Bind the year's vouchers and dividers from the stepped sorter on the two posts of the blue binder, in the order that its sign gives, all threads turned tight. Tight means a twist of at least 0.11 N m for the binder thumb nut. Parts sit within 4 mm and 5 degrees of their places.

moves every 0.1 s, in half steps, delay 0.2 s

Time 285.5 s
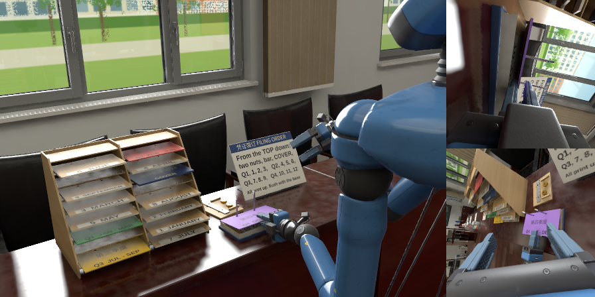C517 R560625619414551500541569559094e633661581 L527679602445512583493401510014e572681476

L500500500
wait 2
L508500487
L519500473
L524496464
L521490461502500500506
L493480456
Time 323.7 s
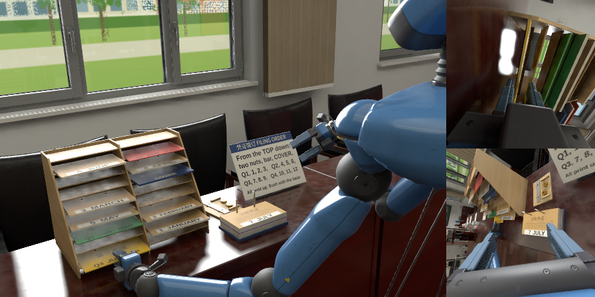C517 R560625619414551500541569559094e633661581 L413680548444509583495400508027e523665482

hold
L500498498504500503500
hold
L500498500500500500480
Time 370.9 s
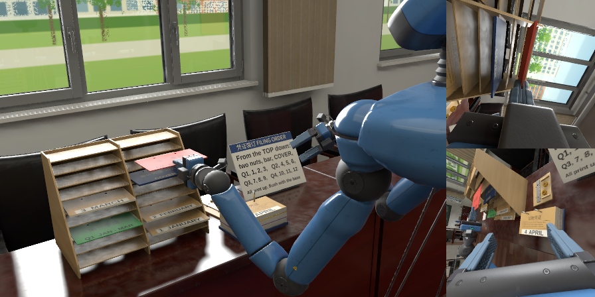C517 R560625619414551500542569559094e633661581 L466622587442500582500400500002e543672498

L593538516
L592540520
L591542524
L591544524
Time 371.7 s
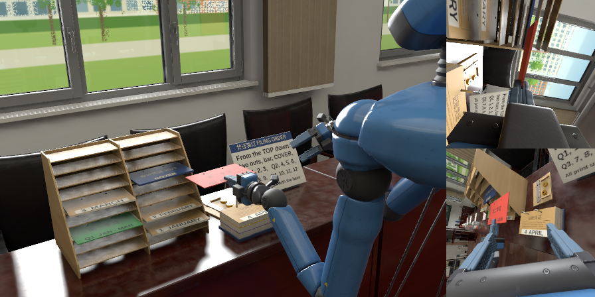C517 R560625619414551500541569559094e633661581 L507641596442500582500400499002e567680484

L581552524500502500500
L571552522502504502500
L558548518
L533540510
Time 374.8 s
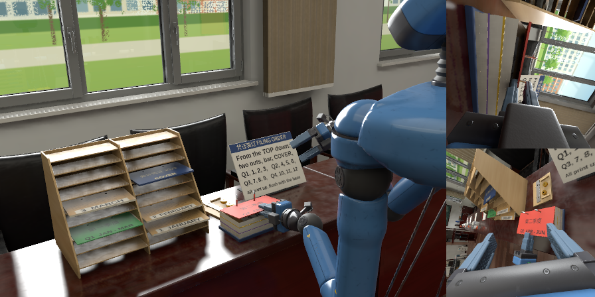C517 R560625619414551500541569559094e633661581 L530668597445513582493401511014e573681472

L452476451
L423474452
L408474458
L400474465502498500500
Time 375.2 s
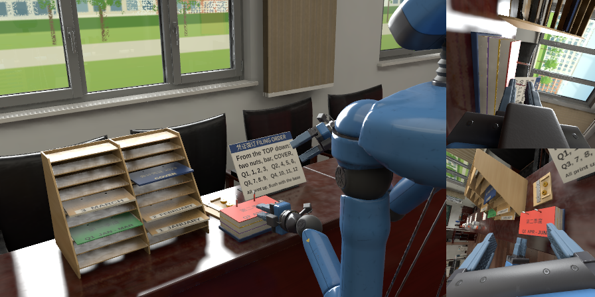C517 R560625619414551500541569559094e633661581 L521663586445513582493401511020e575681465

L398474468502496500500
L398478468502496502500
L398478470502496502500
L397478472504498501500
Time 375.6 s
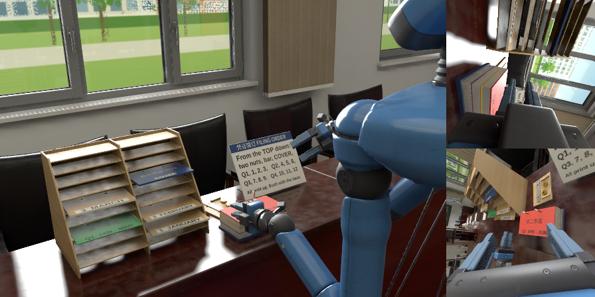C517 R560625619414551500541569559094e633661581 L496657578443511581494401509020e574681470

L397478472504498501500
L397480472502498502500
L399480473502500502500
L399480473504500503500
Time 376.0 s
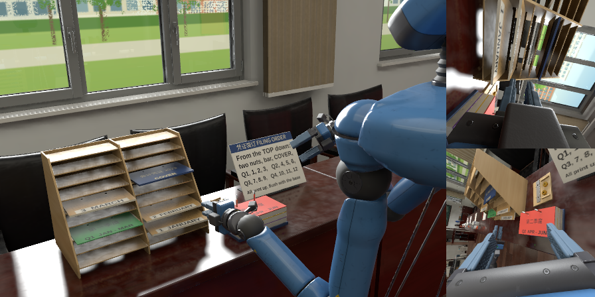C517 R560625619414551500541569559094e633661581 L472652572442508581495400507020e565680478

L397480472504500503500
L397478472504502503500
L399480471
L399480471502502500500
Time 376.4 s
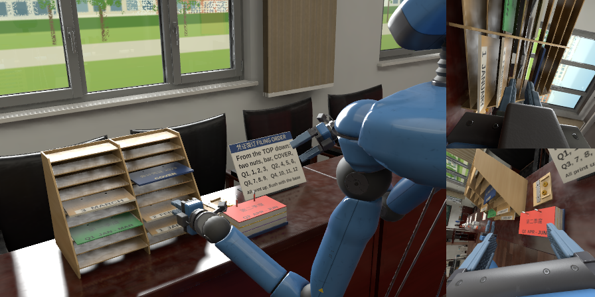C517 R560625619414551500541569559094e633661581 L452648567443505582497400504020e550677484

L399478473504502503500
L399478473504502503500
L399480471502504502500
L403480471
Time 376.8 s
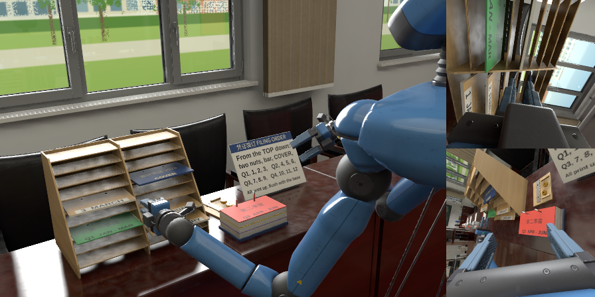C517 R560625619414551500541569559094e633661581 L429644561445502583498400502020e532670486

L413482475502502500500
L434486481
L458490487502500502500
L481494495
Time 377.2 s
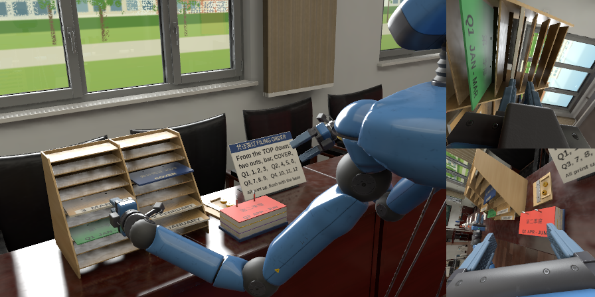C517 R560625619414551500541569559094e633661581 L409640555447501585500400500020e516659486

hold
hold
hold
hold
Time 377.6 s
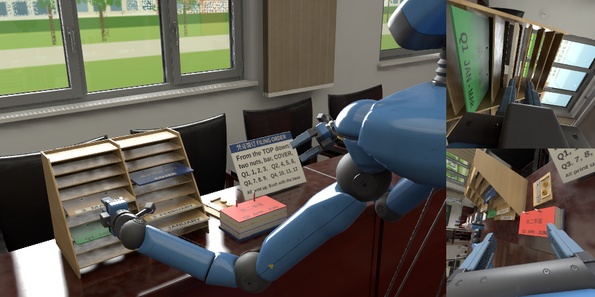C517 R560625619414551500541569559094e633661581 L407639555447500585500400500020e514658486

L495512507
L491524517
L488524524500498498500
L483520528
L483510530
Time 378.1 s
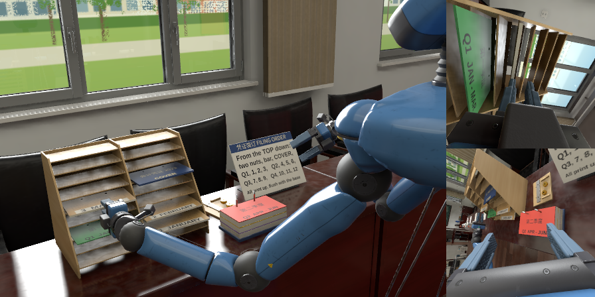C517 R560625619414551500541569559094e633661581 L406644558446500584500400500020e513656488

L483504528
L484500524
L486500520
L494498511
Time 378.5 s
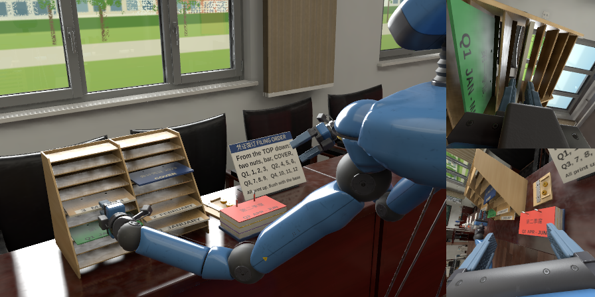C517 R560625619414551500541569559094e633661581 L402645564446500584499400500020e509652491

L499500504
hold
L500498498500500500480
hold
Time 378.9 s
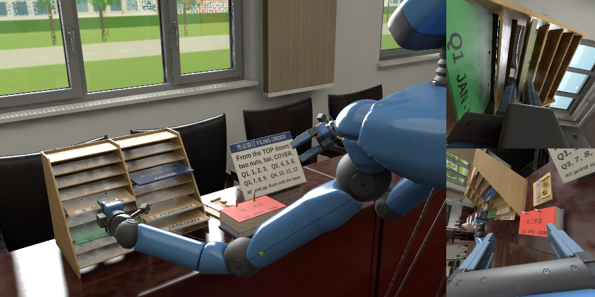C517 R560625619414551500541569559094e633661581 L401645566446500584499400500020e508650492

hold
hold
hold
hold
hold
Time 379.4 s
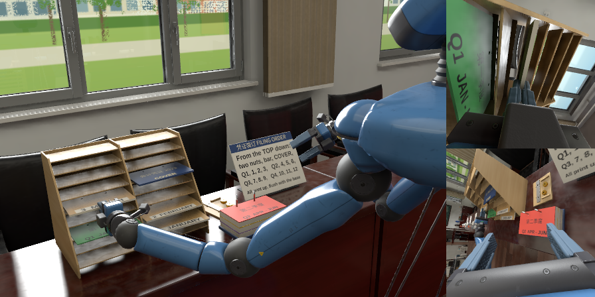C517 R560625619414551500541569559094e633661581 L401645566446501584499400500006e508651492

hold
L508496487
L519494475
L529496458
L538496446
L546498433
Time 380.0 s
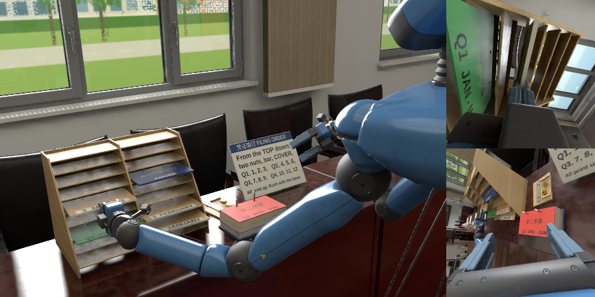C517 R560625619414551500541569559094e633661581 L403645562446501584499400500005e512655489

L553498428
L548498433
L544496447
L553498473
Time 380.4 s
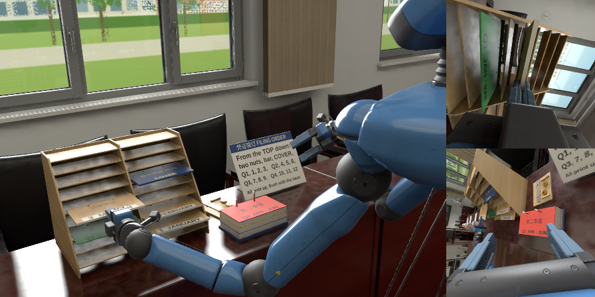C517 R560625619414551500541569559094e633661581 L415645545446501584499400500005e522665481

L567500499500498500500
L583500524500496500500
L595498540500496500500
L597498549500496500500
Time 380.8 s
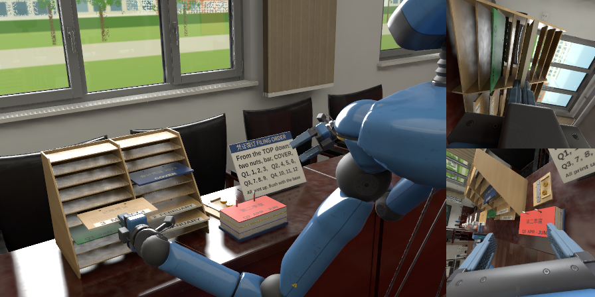C517 R560625619414551500542569559094e633661581 L427645543444501583499400501005e535672479

L595500551
L593500552
L592500556500498500500
L592502558
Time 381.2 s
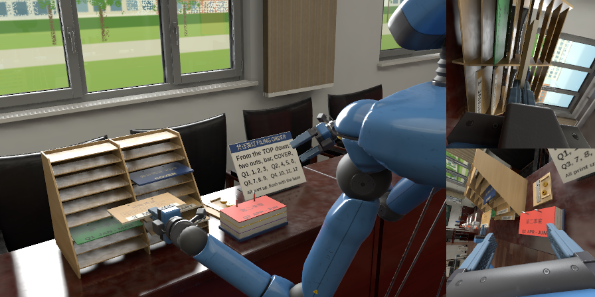C517 R560625619414551500541569559094e633661581 L451645555442502582498400501005e552678480

L594502559
L592502556
L592502556
L592502558
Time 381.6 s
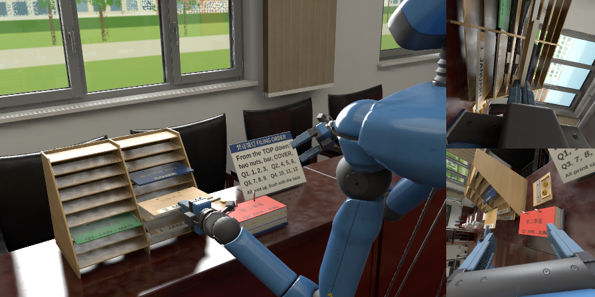C517 R560625619414551500541569559094e633661581 L469646566441502581498400502005e564680478

L592502558500504500500
L592504558
L592506558500504502500
L592510558502504502500
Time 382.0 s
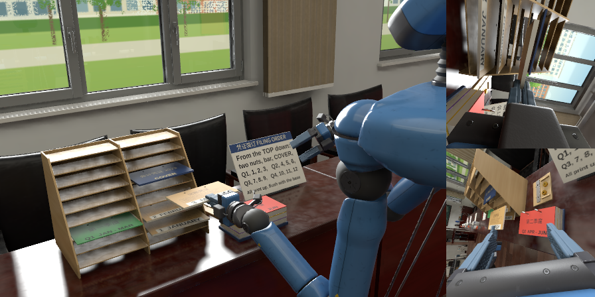C517 R560625619414551500541569559094e633661581 L492647581442503582498400502005e569681476

L590512558
L590514558
L588518556502502500500
L579522548
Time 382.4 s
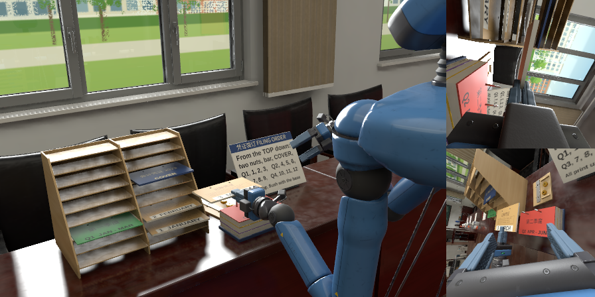C517 R560625619414551500542569559094e633661581 L510649592443502582499400501005e571681477

L566528540
L539530523
L515528509
L504518503
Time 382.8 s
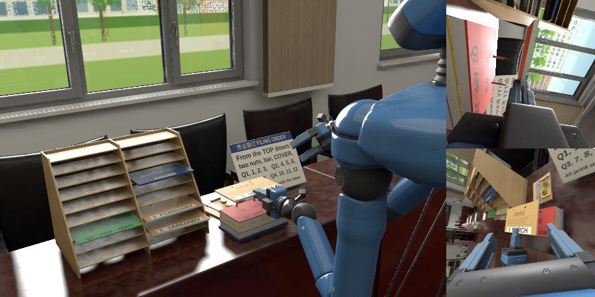C517 R560625619414551500541569559094e633661581 L527656602444501583499400501005e572681479

hold
hold
L500498498502500502500
hold
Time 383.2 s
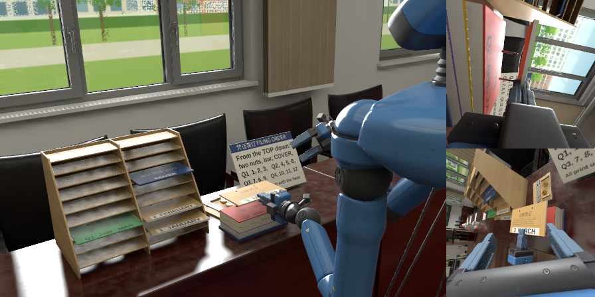C517 R560625619414551500541569559094e633661581 L527658603444501583499400501005e572681478

hold
L498508500
L498516498500498502500
L500522498
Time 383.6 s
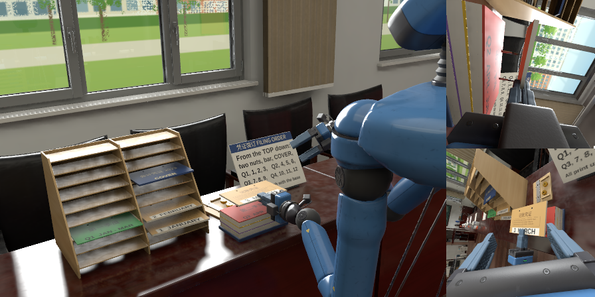C517 R560625619414551500541569559094e633661581 L527658602444500583500400500005e572681478

L502524498500500500500
L500522500495500495500
L500518500487500492500
L500516500487500492500
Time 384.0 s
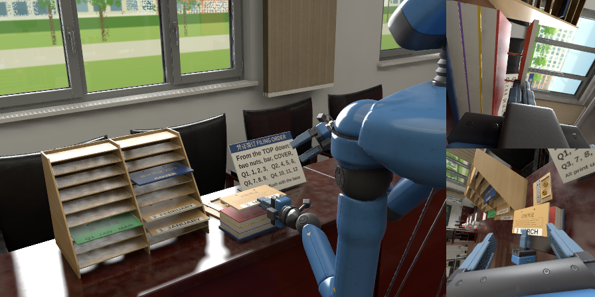C517 R560625619414551500541569559094e633661581 L527664602444501583500400501005e572681477

L500514500489500492500
hold
hold
hold
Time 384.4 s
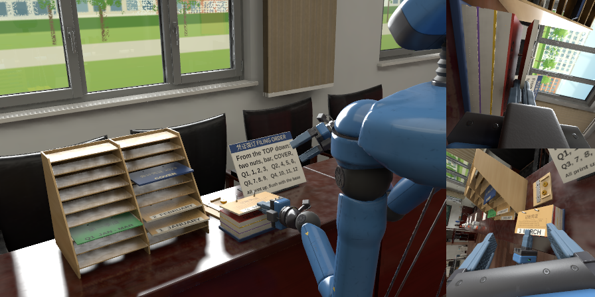C517 R560625619414551500541569559094e633661581 L527667602444512582493401510005e572681478

L500500500500500500512
hold
hold
hold
hold
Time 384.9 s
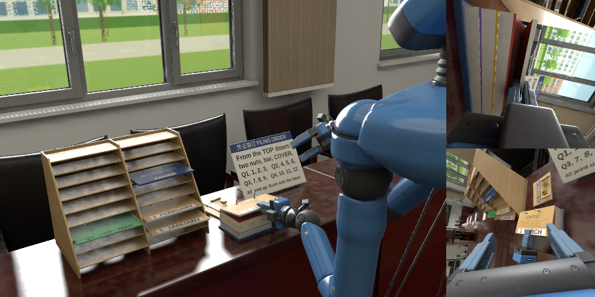C517 R560625619414551500541569559094e633661581 L527667602444512582493401511018e572681478

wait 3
L508498487
L517498472
L524496464
L523492461500500500503
